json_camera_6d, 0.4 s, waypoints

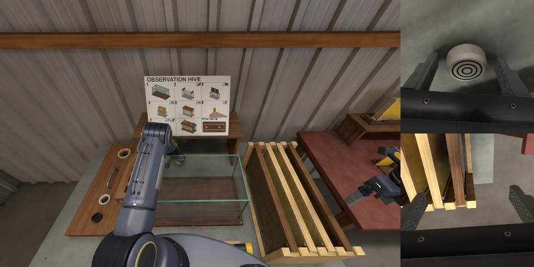R 529 212 480, 0 71 70, 100 -1 1, 110. L -145 182 1046, 8 45 89, -87 -41 29, 76. Base. Camera 890, 0 -71 -71
{"right": {"position": [0.529, 0.212, 0.480], "rotation": [-0.013, -0.703, 0.711, 1.000, -0.011, 0.007], "gripper": 0.110}, "left": {"position": [-0.145, 0.182, 1.046], "rotation": [-0.490, 0.794, -0.359, -0.868, -0.406, 0.285], "gripper": 0.076}, "base": [0.000, 0.000, 0.000]}

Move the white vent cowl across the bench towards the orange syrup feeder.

{"right": {"position": [0.528, 0.212, 0.480], "rotation": [-0.013, -0.703, 0.711, 1.000, -0.011, 0.007], "gripper": 0.110}, "left": {"position": [-0.145, 0.182, 1.046], "rotation": [-0.490, 0.795, -0.358, -0.868, -0.407, 0.284], "gripper": 0.036}, "base": [0.000, 0.000, 0.000]}
